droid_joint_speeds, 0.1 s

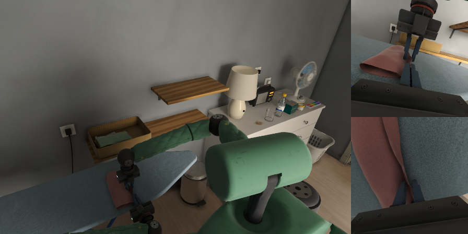R joints 85 18 -101 100 -97 79 83, 700 106 7, 0 0 -100, 0 -100 0, 17. L joints 63 41 -113 129 -41 -98 -72, 628 104 2, 100 0 0, 0 -100 3, 2. Torso joints 722. Base. Camera -119 344 975, 72 -45 -53, -50 -86 4

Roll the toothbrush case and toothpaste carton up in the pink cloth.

[-0.01, -0.02, 0.01, -0.15, 0.04, 0.01, -0.13, 0.84, 0.00, 0.00, 0.00, 0.00, 0.00, 0.00, 0.00, 1.00, 0.000, 0.000, 0.000, 0.00]
